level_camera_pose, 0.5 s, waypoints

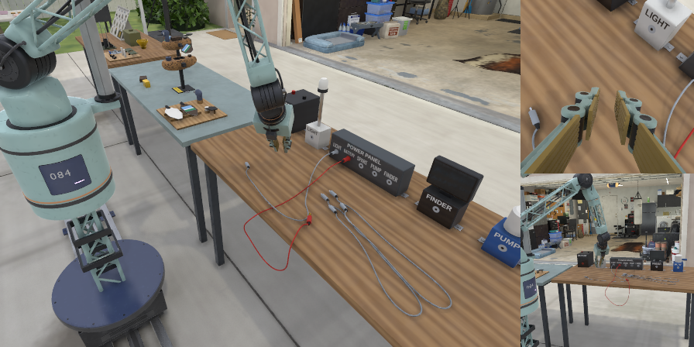R 81 636 1096, 18 82 54, 96 -2 -28, 26. Base. Camera 742, 0 57 82, 100 0 0
R520659524518582554596498472026 B500500500

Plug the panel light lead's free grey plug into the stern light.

R490666522481582554594500533026
